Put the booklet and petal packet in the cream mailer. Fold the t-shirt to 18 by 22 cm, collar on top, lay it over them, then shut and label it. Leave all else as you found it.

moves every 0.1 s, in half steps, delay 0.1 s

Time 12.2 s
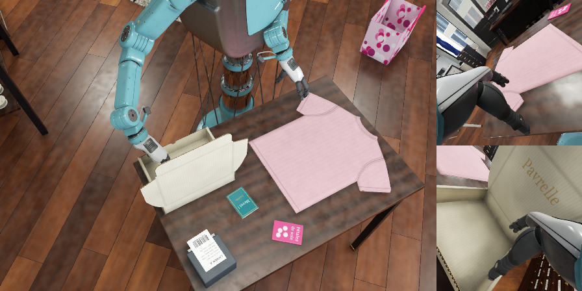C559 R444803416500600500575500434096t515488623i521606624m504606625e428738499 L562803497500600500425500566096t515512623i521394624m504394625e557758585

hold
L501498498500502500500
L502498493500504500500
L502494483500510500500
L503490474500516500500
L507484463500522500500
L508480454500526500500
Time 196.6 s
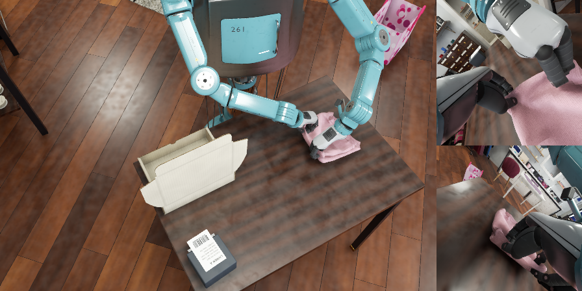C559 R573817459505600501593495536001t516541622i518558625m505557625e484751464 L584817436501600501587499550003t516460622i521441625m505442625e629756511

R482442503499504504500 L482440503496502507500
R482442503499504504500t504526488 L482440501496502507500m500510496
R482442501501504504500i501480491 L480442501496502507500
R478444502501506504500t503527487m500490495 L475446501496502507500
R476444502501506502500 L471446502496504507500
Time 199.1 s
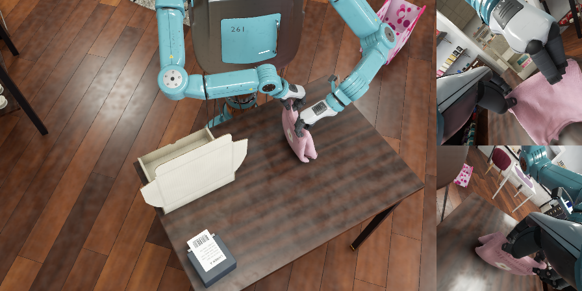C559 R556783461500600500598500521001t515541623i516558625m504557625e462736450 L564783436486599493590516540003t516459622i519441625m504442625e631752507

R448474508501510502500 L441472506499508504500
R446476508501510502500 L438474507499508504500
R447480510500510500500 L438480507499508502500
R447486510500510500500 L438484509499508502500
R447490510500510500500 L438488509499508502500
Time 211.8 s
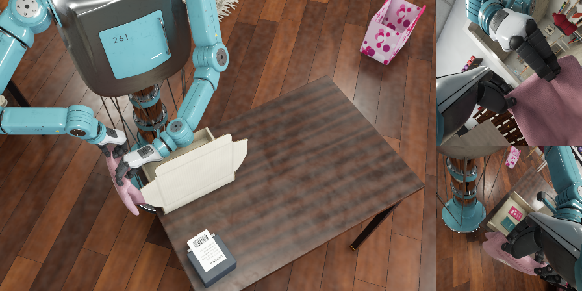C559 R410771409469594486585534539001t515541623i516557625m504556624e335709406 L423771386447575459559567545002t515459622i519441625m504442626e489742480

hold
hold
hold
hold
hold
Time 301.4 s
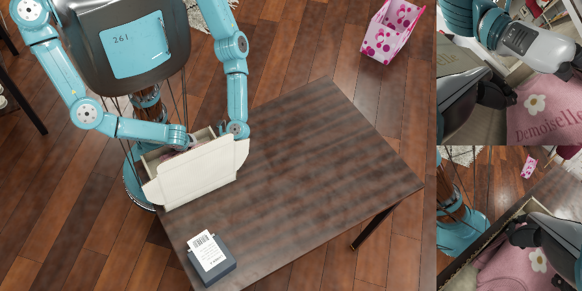C559 R457825441459591496573535558000t533578594i529610622m505541564e398738425 L473818416469593480577537551000t514458624i522449626m504450625e505746495

L499524498
L500514500t502486495i498510497m501504499
Lt503475488i498517492m501507496
L500502500t504470485i497521490m501509495
L500502500t505471485i498522489
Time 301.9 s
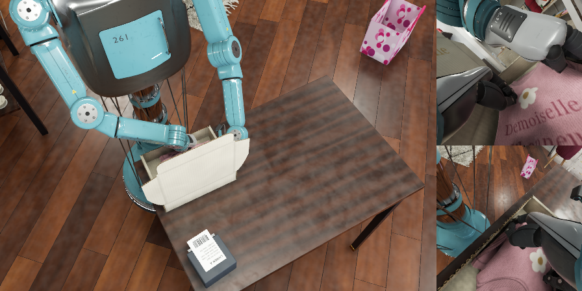C559 R457825441459591496573535558000t533578594i529610622m505541564e398738425 L473824415469593479577537551000t514456623i520449626m504451624e500745490

hold
Li498521489
Lm502509495
Lt506474486
L500502500
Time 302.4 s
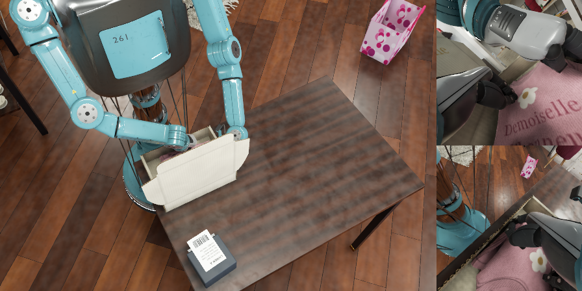C559 R457825441459591496573535558000t533578594i529610622m505541564e398738425 L473824415469593479577537551000t513453622i522451625m504451624e500745489

hold
L498502499
hold
L499502498
hold
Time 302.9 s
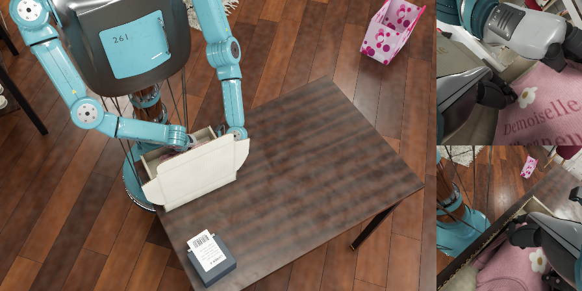C559 R457825441459591496573535558000t533578594i529610622m505541564e398738425 L472824415469593479577537551000t514453622i522451625m505451625e499745489

L500502500
L500502500
hold
L498502499
hold
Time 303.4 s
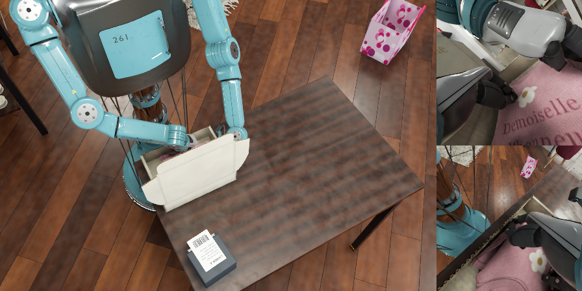C559 R457825441459591496573535558000t533578594i529610622m505541564e398738425 L473825415469593479577537551000t514453622i522451625m505451625e499745488

hold
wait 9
R498500499 L500502500
R493500498
R488500495 L500504500
R483500492
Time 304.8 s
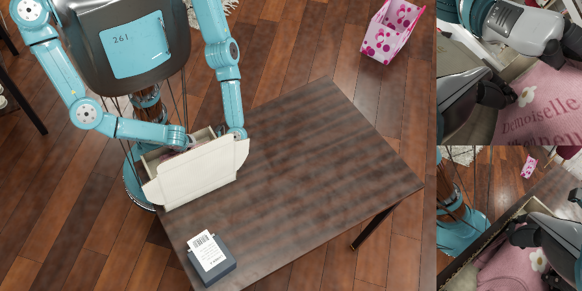C559 R456825440460591496573535558000t533578594i529610622m505541564e397738425 L472825415469593479577537551000t514453622i522451625m505451625e498744487

R481500491 L500504500
R481500491
R480500489499500502500
R481498491499500504500
R483498490498498507500
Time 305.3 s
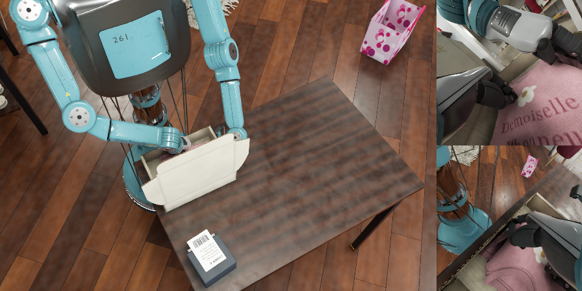C559 R451825438459591495573536558000t533578594i529610622m505541564e393738422 L472825415469593479577537551000t514453622i522451625m505451625e497744486

R487498491496498507500
R492498488
R497498482
R502498479499500502500
R504498478
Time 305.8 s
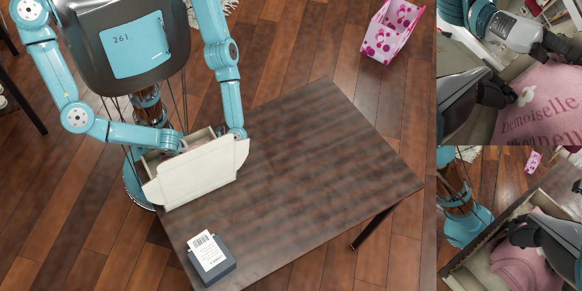C559 R448824434455589493571540558000t533578594i529610622m505541564e392738421 L472825415469593479577537551000t514453622i522451625m505451625e497744486

R506500484
R505500488
R501500498
R497500505498498501500
R491500513e494496493
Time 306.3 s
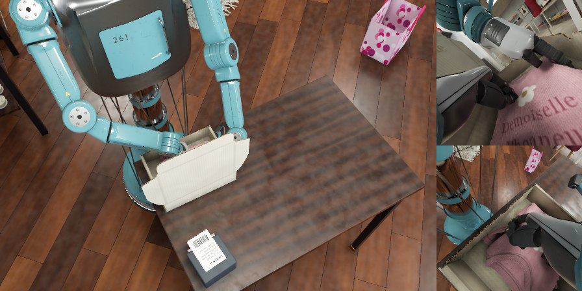C559 R449824432455589493571541558000t533578594i529610622m505541564e394737421 L472825415469593479577537551000t514453622i522451625m505451625e497744486

R486500516499500502500
R483500513
R481500507499500504500
R479498498497498505500
R477496492497498505500
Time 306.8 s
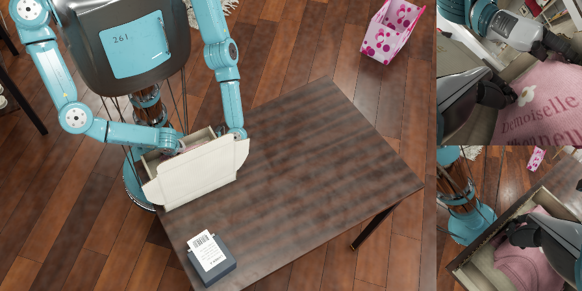C559 R445824434453588491569544557000t533578594i529610622m505541564e391736419 L472825415469593479577537551000t514453622i522451625m505451625e497744486

R478498489497498505500
R481498491497500505500
R488498487497500505500
R497498480
R504500476
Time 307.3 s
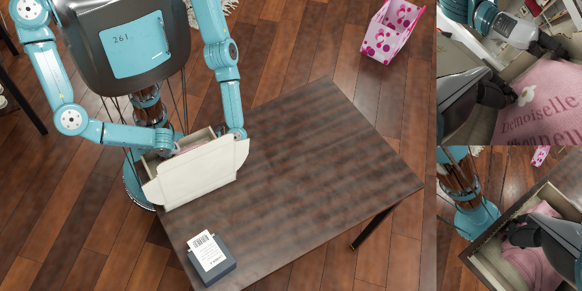C559 R440823431449585488567548557000t533578594i529610622m505541564e389736417 L472825415469593479577537551000t514453622i522451625m505451625e497744486

R508500475
R507500481498500501500
R505500488
hold
R497500503501500502500
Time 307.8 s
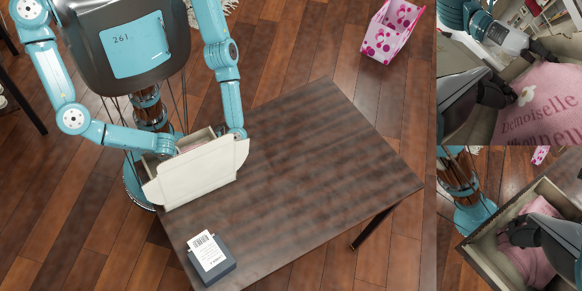C559 R442823426449585488567548557000t533578594i529610622m505541564e391735417 L472825415469593479577537551000t514453622i522451625m505451625e497744486

R492500510i499500499
R488500516499498502500
R483500515
R483498513
R481498505499500502500
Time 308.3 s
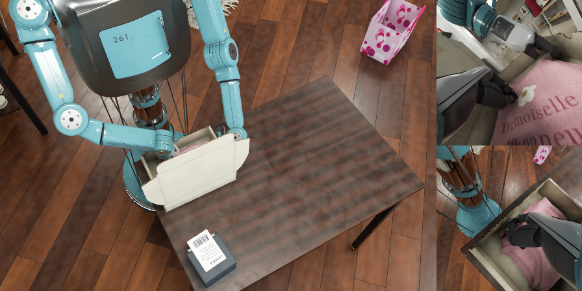C559 R439823429448584487566550557000t533578594i528610621m505541564e389735417 L472825415469593479577537551000t514453622i522451625m505451625e497744486

R479498498495500505500
R479498493496498507500
R481498491498498507500
R484498488
R492498486499500502500
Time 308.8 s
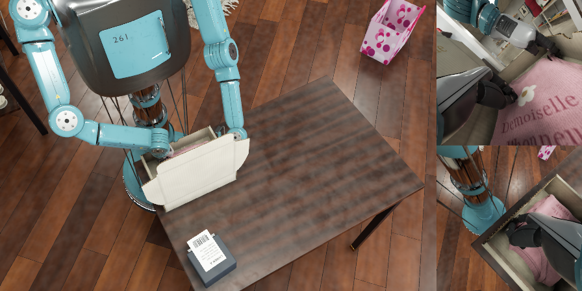C559 R433822428444581484563554556000t533578594i528610621m505541564e386735416 L472825415469593479577537551000t514453622i522451625m505451625e497744486

R499498482
R504500478498500501500
R508500477
R511500478
R509500481
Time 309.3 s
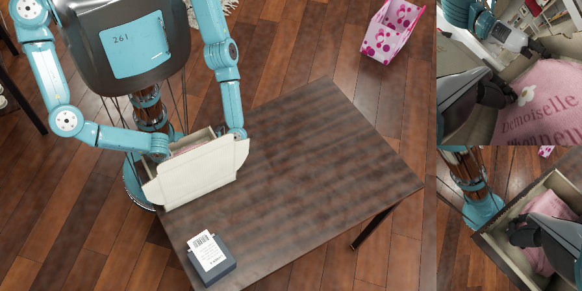C559 R434822423444581483562555555000t533578594i528610621m505541564e386734415 L472825415469593479577537551000t514453622i522451625m505451625e497744486

R505500488499500502500
R501500502
R495496514
R493486519e489492489
R495472520501500498500
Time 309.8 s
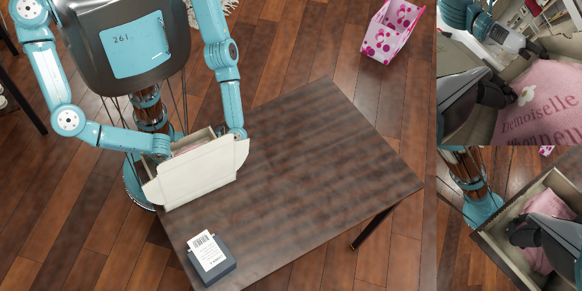C559 R434821423443580483562556555000t533578594i528610621m505541564e388734415 L472825415469593479577537551000t514453622i522451625m505451625e497744486

R500456515501504496500
R501446510501508496500
R504450505500516492500i500499501
R504462505497522488500
R504472505497526488500
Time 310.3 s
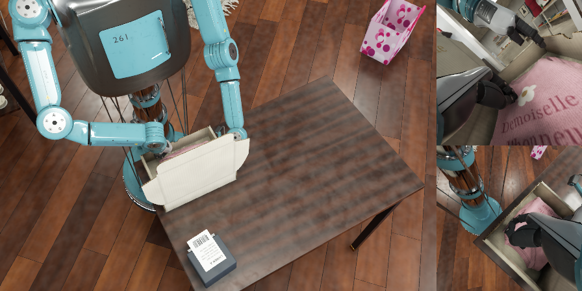C559 R434810426446583487569552550000t533578594i528610621m505541564e381729410 L472825415469593479577537551000t514453622i522451625m505451625e497744486

R504476505497526488500
R504478505497526488500
R504480505496528486500
R504484505496528486500
R504486505495526489500
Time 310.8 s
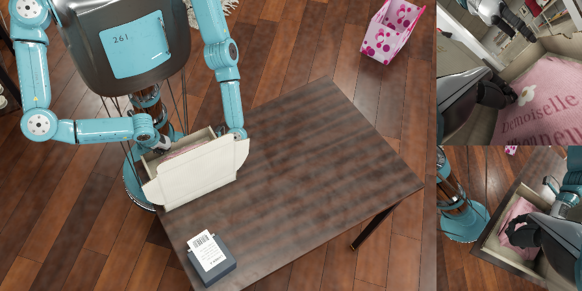C559 R436804428454589496585545529000t533578594i528609622m505541564e372728408 L472825415469593479577537551000t514453622i522451625m505451625e497744486

R505488505495526489500
R503490503497526488500
R503494503497522488500
R503496503497518490500
R503498503498512494500e490500501
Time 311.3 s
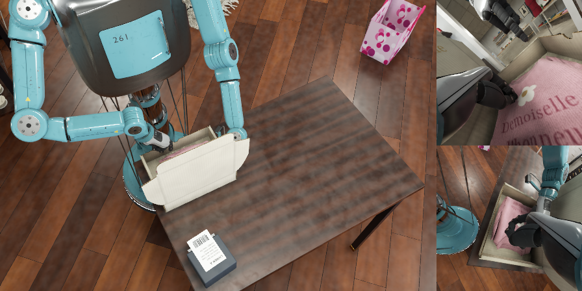C559 R437801429464593502593536507000t533578594i528609622m505541564e365730409 L472825415469593479577537551000t514453622i522451625m505451625e497744486

R502500499499508496500
hold
hold
hold
L502494501
L503484503
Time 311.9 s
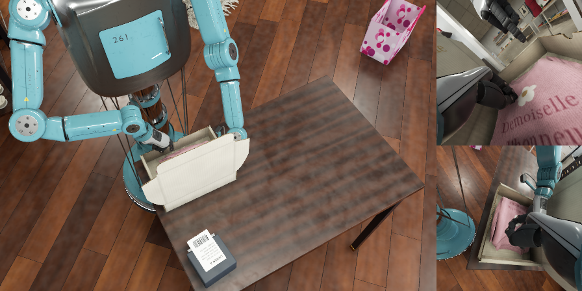C559 R437801429466594503594534502000t533578594i528609622m505541564e363730409 L472825415469593479577537551000t514453622i522451625m505451625e497744486

L505466505501500498500t504482491i498514493m500505496
L506448507503498495500t502496499i499504498m500500499
L509436512505498495500t502511502i500490501m499491501
L515430517505498495500t502507502i503498500m499496501
L523430523506498492500t501512502i501494500m499492501
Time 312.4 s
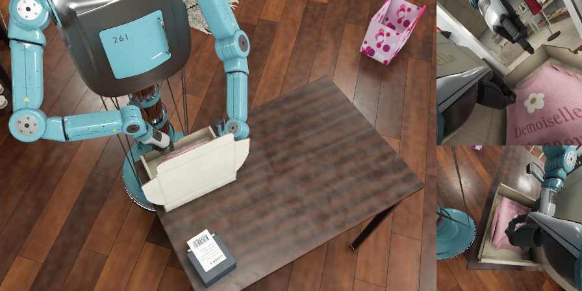C559 R437801429466594503594534503000t533578594i528609622m505541564e363730409 L474815416473594481578533553000t514454623i520447626m505448625e508745498

L527434530508496492500t500505501i500499500m500498500e569470539
L532436535508496492500t500508500i500494499m500493499
L535438536508496492500t500501500i500499500m500499500
L537438536508498492500t500506500i500494500m500494500
L536438534508498490500t500502500i500498500m500498500
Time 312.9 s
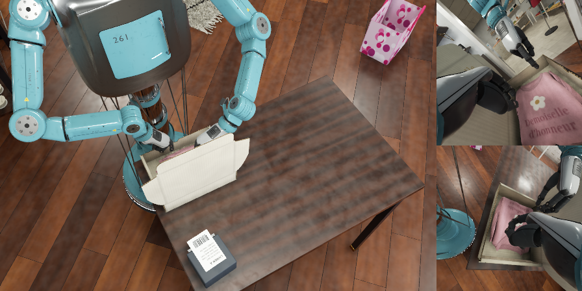C559 R437801429466594503594534503000t533578594i528609622m505541564e363730409 L482798425482597486579523557011t515466624i521440625m504440625e525738509

L536436527506498490500t500508500i500493500m500493500
L533436524506500492500t500501500i500499500m500499500
L531440521507500494500t500506500i500494500m500494500
L526448518505500496500t500501500i500499500m500499500
L520462511503500497500t500507500i500493500m500493500
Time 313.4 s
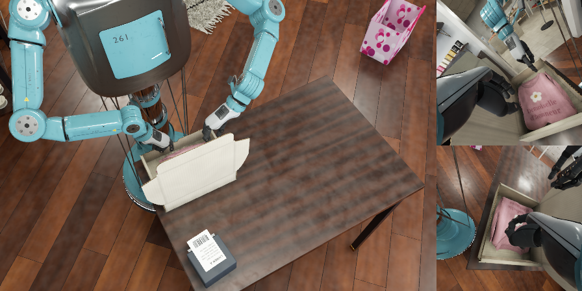C559 R437801429466594503594534503000t533578594i528609622m505541564e363730409 L491781432490599492579513559021t515471625i521435626m504435625e536728516

L512478507503500497500t501510500i500490500m500490500
L505490503
hold
Lt500503500
hold
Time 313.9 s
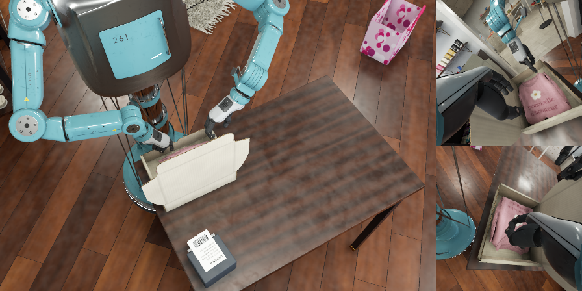C559 R437801429466594503594534503000t533578594i528609622m505541564e363730409 L494776434492599494580510560043t515482625i521424626m504424625e538725517

L502500499
R502500501 L507500504
R507500502 L515498508
R513500503498502499500 L525496516
R519500501497502497500 L537492521
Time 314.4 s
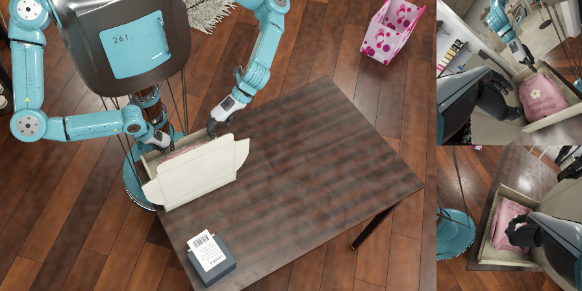C559 R438801430466594503594534502000t533578594i528609622m505541564e364730409 L496775435492599494580510560045t515483625i521423626m504423625e539724518

R527502501499502496500 L542492524
R534502503498504494500 L544492525
R541502505498504492500 L544494525
R545504506498504492500 L544492525
R547504506498504492500 L542492526
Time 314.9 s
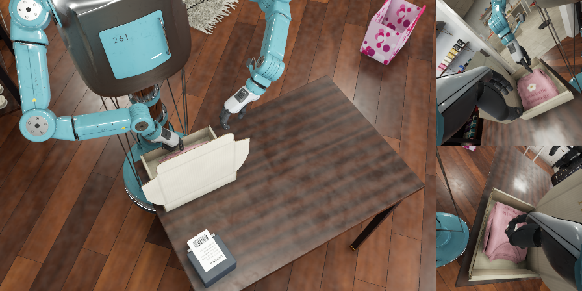C559 R447802430471596502596529499000t533578594i528609622m505541564e369732411 L508773442492599494580510560045t515483625i521423626m504423625e542720526

R549504505498504492500 L541492522
R549506505498504492500 L532496518501502502500
R549508505498504492500 L520498511
R547508506497504490500 L510498506500500500500
R547508506497506490500
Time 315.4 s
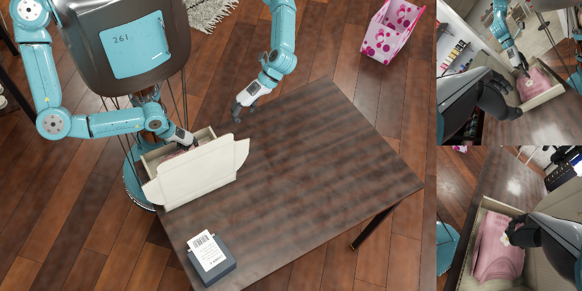C559 R460804432477597502597523495000t533578594i528609622m505541564e378736414 L516772447491599494580511559045t515483625i521423626m504423625e543716531

R552510507498508492500
R554514508498510492500
R552516509497510490500e537508523
R545520506497508490500
R534526501498506492500
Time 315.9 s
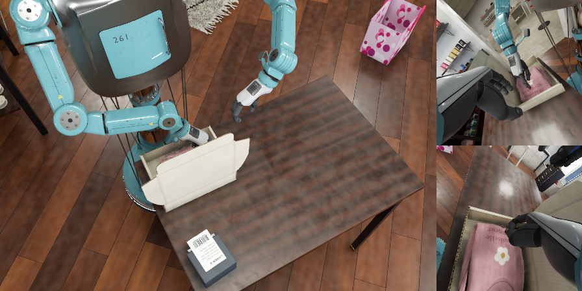C559 R474807434485599501598515487000t533578594i528609622m505541564e388739420 L516771447491599494580511559045t515483625i521423626m504423625e543716531

R523532500500506494500
R514540498
R510548497
R504552499
R500552500
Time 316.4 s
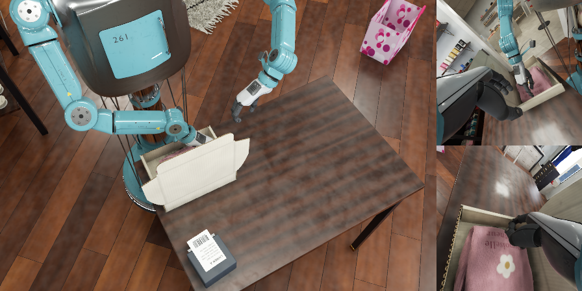C559 R479818434488599502598512484000t533578594i528609622m505541564e393741426 L516772447491599494580511559045t515483625i521423626m504423625e543716531

R493550496
R488544493
R480528489
R476512488
R475504486
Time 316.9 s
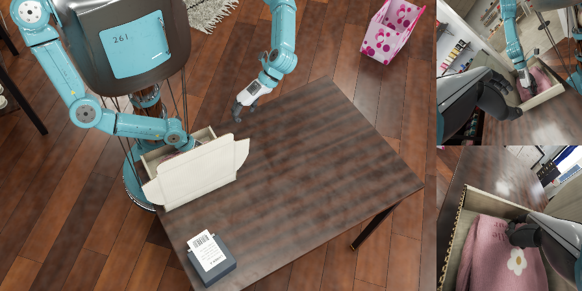C559 R476828432488599502598512484000t533578594i528610622m505541564e395744430 L516772447491599494580511559045t515483625i521423626m504423625e543716531

R478502487
R483500490
R488500495
R496500499
R502500501
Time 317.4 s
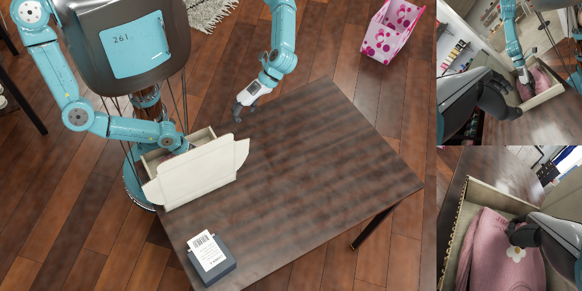C559 R472828430488599502598512484000t533578594i529610621m505541564e390744428 L516772447491599494580511559045t515483625i521423626m504423625e543716531

R510498506i500499500
R515498510
R518496514
R517496518
R513494519500498500500i500501500
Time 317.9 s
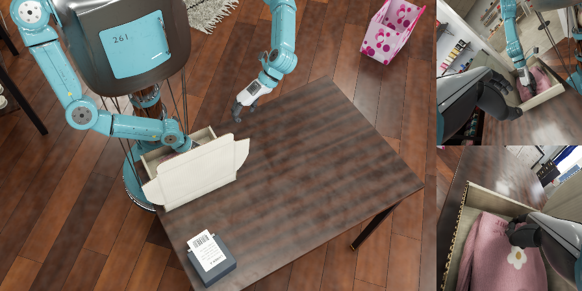C559 R475827432488599502598512484000t533578594i529609621m505541564e392744430 L516772447491599494580511559045t515483625i521423626m504423625e543716531

R506494521501494502500
R501494525501492502500e503496495
R495494528501490502500
R491496527501490502500
R487498528501490502500
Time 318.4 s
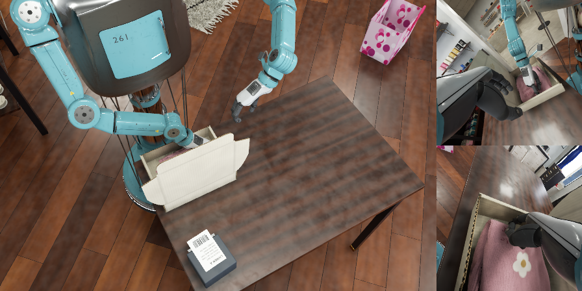C559 R476826438487599501599513490000t533578594i529610621m505541564e393744430 L516772447491599494580511559045t515483625i521423626m504423625e543716531

R486500526501488502500
R485502523500488500500
R488504516500490500500
R488508508500492500500
R483508498
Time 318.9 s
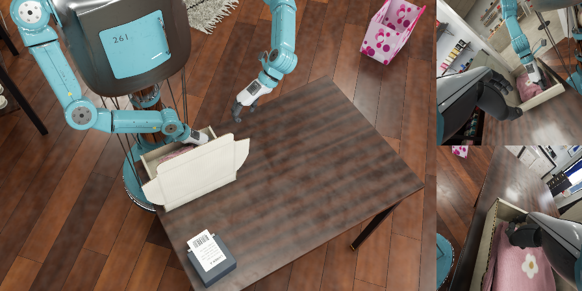C559 R472826444486599500599514500000t533578594i529610621m505541564e391745430 L516772447491599494580511559045t515483625i521423626m504423625e543716531

R477508492
R474506488
R476502488
R480502489i500499500
R485502492
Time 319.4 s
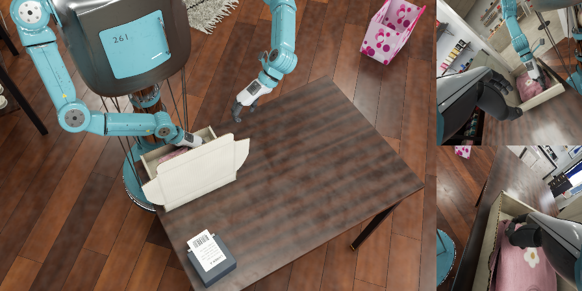C559 R466828442486599500599514501000t533578594i529611621m505541564e386745428 L516772447491599494580511559045t515483625i521423626m504423625e543716531

R488502495
R493500496
R495500497
Ri500498501
hold
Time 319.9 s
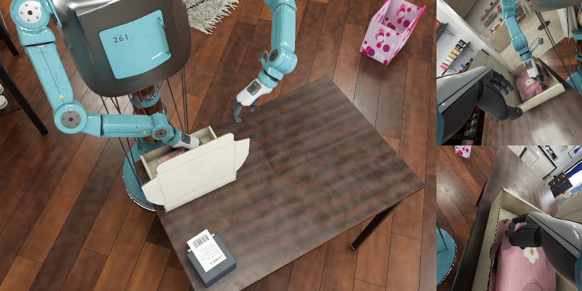C559 R464828441486599500599514501000t533578594i529610621m505541564e383745426 L516772447491599494580511559045t515483625i521423626m504423625e543716531

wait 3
R502502501
R505502503
R509500504
R512498507
R517496508
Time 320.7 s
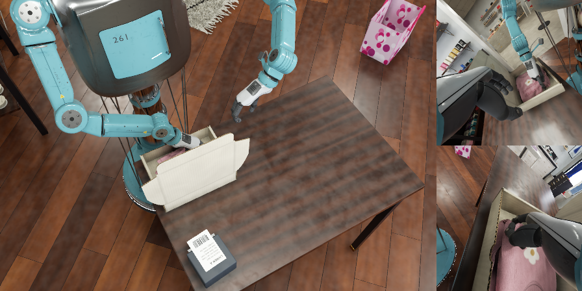C559 R465828441486599500599514501000t533578594i529609622m505541564e384745427 L516772447491599494580511559045t515483625i521423626m504423625e543716531

R521494509i500501500
R520492505501498502500
R519486503
R518478497500500500500
R517470495
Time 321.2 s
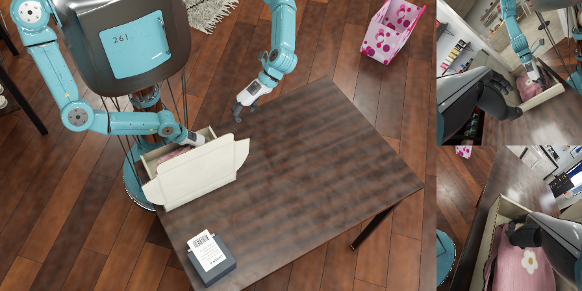C559 R470826443485599500599515501000t533578594i529610622m505541564e389744428 L516772447491599494580511559045t515483625i521423626m504423625e543716531

R516476489500502500500
R515484486500504500500
R516490481499506498500e512490492
R516494477499508498500
R517496472500510500500
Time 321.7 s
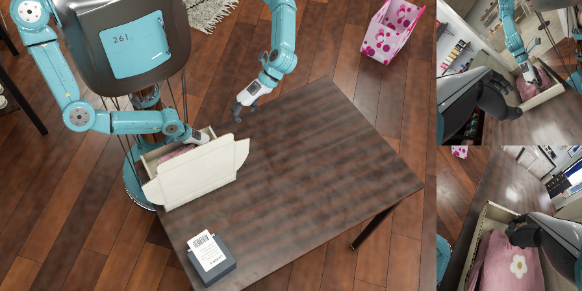C559 R474821440486599500599514499000t533578594i529610622m505541564e391742426 L516772447491599494580511559045t515483625i521423626m504423625e543716531

R519496470500510500500
R521496469499508498500
R521498469499508498500
R519498470499508498500
R519500470499510498500
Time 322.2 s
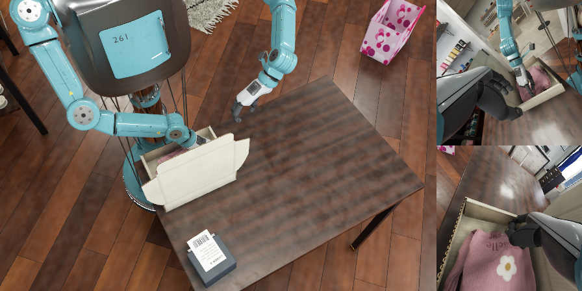C559 R479820432487599501599513490000t533578594i529610622m505541564e395740426 L516772447491599494580511559045t515483625i521423626m504423625e543716531

R521504469500510500500
R521508471500510500500
R516514477500508500500
R510520485500506500500
R503526489
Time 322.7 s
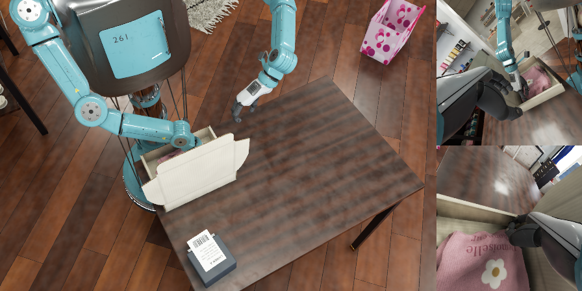C559 R484821425487599502598513482000t533578594i529610622m505541564e402739428 L516772447491599494580511559045t515483625i521423626m504423625e543716531

R498530492
R490526492
R481518493
R478510489
R479504491
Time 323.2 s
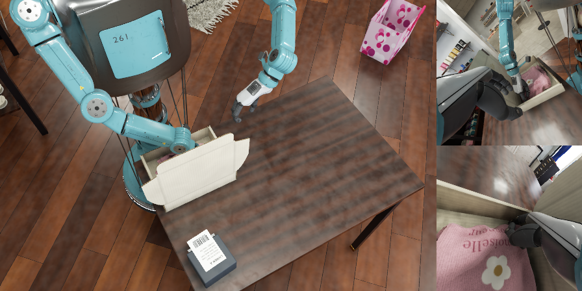C559 R483828422487599502597513481000t533578594i529610622m505541564e404739431 L516772447491599494580511559045t515483625i521423626m504423625e543716531

R483500492
R486502494
R491502496
hold
R502500501
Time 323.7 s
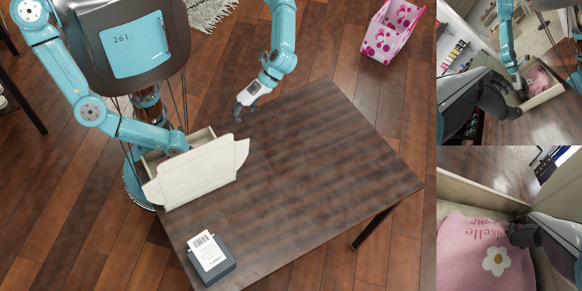C559 R479828420488599502597513481000t533578594i529611621m505541564e400740429 L516772447491599494580511559045t515483625i521423626m504423625e543716531

R510498506i499498500
R517490508
R519480507
R512462505i500501500
R505448503e479488468
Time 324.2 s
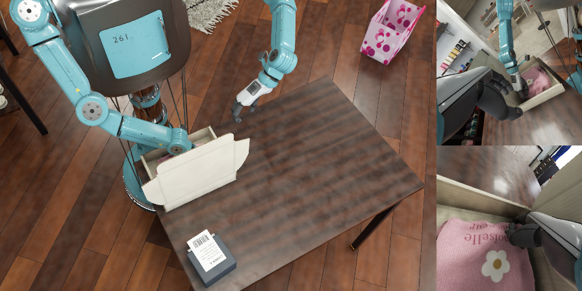C559 R481826422487599502597513481000t533578594i528609621m505541564e401740429 L516772447491599494580511559045t515483625i521423626m504423625e543716531

R498446501e478486465
R494454502501500504500
R487458499502500506500
R479462499502500508500
R470464496502500508500
